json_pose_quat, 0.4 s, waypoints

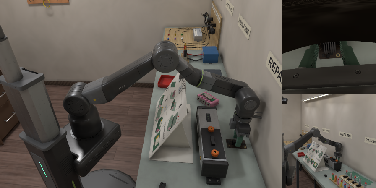R 329 -660 24, 0 0 -100, -93 -37 0, 40. Base. Camera -488 -692 787, 70 45 -56, 51 -86 -6
{"arm": {"position": [0.329, -0.660, 0.024], "rotation": [0.001, -0.827, 0.562, 0.003], "gripper": 0.040}, "base": [0.000, 0.000, 0.000]}

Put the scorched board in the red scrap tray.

{"arm": {"position": [0.328, -0.660, 0.016], "rotation": [0.001, -0.827, 0.562, 0.002]}}
